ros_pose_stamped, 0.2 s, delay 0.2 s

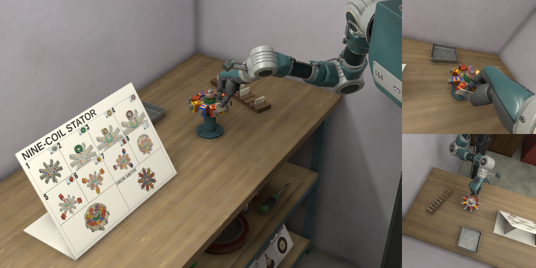R 373 -415 942, 29 -3 -96, 15 -99 7, 0, tips 15 40 124, 17 53 126, 7 45 64, -10 42 58, -21 41 52. Base. Camera 895 1049 1858, -25 -80 -55, -95 30 -1
pose: {position: {x: 0.3734, y: -0.4146, z: 0.9424}, orientation: {x: 0.986, y: 0.082, z: 0.145, w: 0.025}}
gripper: {position: 0.0000}
thumb: {thumb_x: 0.0153, thumb_y: 0.0396, thumb_z: 0.1239}
index: {index_x: 0.0166, index_y: 0.0529, index_z: 0.1256}
middle: {middle_x: 0.0067, middle_y: 0.0445, middle_z: 0.0640}
ring: {ring_x: -0.0098, ring_y: 0.0416, ring_z: 0.0578}
little: {little_x: -0.0212, little_y: 0.0411, little_z: 0.0521}
base: {forward: 0.0000, left: 0.0000, turn_left: 0.000}

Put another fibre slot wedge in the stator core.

pose: {position: {x: 0.3732, y: -0.4145, z: 0.9347}, orientation: {x: 0.986, y: 0.082, z: 0.145, w: 0.026}}
gripper: {position: 0.0002}
thumb: {thumb_x: 0.0162, thumb_y: 0.0466, thumb_z: 0.1214}
index: {index_x: 0.0178, index_y: 0.0457, index_z: 0.1232}
middle: {middle_x: 0.0067, middle_y: 0.0446, middle_z: 0.0640}
ring: {ring_x: -0.0099, ring_y: 0.0411, ring_z: 0.0582}
little: {little_x: -0.0209, little_y: 0.0411, little_z: 0.0521}
